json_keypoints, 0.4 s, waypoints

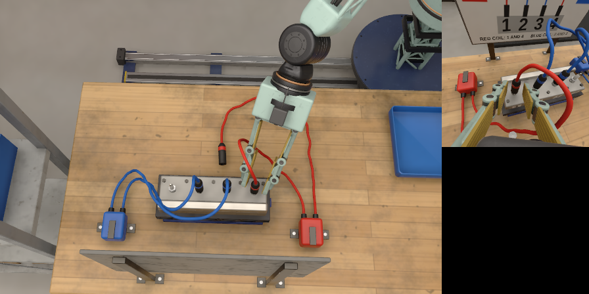R 822 -733 128, 67 -24 -70, -34 -94 0, 40. Camera 1145 -806 1184, -36 -2 -93, -3 100 -1
{"arm": {"points": [741.5, -703.5, 212.1, 832.2, -704.6, 128.0, 811.6, -761.0, 127.9]}}

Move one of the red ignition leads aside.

{"arm": {"points": [702.0, -695.2, 254.6, 794.4, -697.8, 172.4, 762.6, -747.3, 160.2]}}
